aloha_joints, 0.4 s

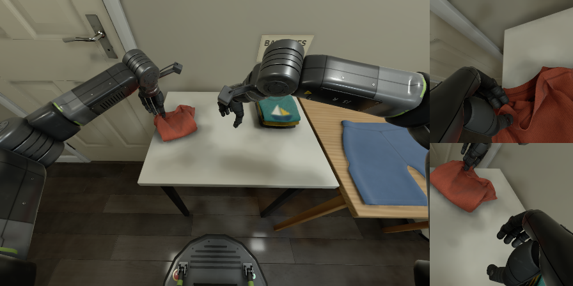R joints 107 36 -85 112 -109 70 -132, 511 -41 905, 0 0 -100, 85 53 0, 45, tips 15 17 124, 21 77 125, 4 77 125, -13 77 122, -27 79 109. L joints 89 36 -72 83 54 -92 72, 629 223 821, -16 -9 -98, -85 -49 19, 16, tips 15 -30 125, 21 -61 125, 4 -62 126, -13 -62 122, -28 -63 109. Torso joints 168. Base. Camera 168 2 1238, 59 1 -81, 1 -100 0
[1.555, 0.625, -1.261, 1.445, 0.942, -1.602, 1.259, 0.17, 0.015, -0.030, 0.125, 0.021, -0.061, 0.125, 0.004, -0.062, 0.126, -0.013, -0.062, 0.122, -0.028, -0.063, 0.109, 1.861, 0.621, -1.487, 1.949, -1.906, 1.218, -2.304, 0.46, 0.015, 0.017, 0.124, 0.021, 0.077, 0.125, 0.004, 0.077, 0.125, -0.013, 0.077, 0.122, -0.027, 0.079, 0.109, 0.168, 0.000, 0.000, 0.000]

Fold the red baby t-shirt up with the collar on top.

[1.556, 0.626, -1.273, 1.457, 0.901, -1.590, 1.271, 0.23, 0.015, -0.029, 0.124, 0.021, -0.064, 0.125, 0.004, -0.064, 0.125, -0.013, -0.065, 0.122, -0.028, -0.067, 0.109, 1.861, 0.621, -1.487, 1.949, -1.906, 1.218, -2.304, 0.47, 0.015, 0.018, 0.124, 0.021, 0.076, 0.125, 0.004, 0.076, 0.125, -0.012, 0.077, 0.122, -0.027, 0.079, 0.109, 0.168, 0.000, 0.000, 0.000]
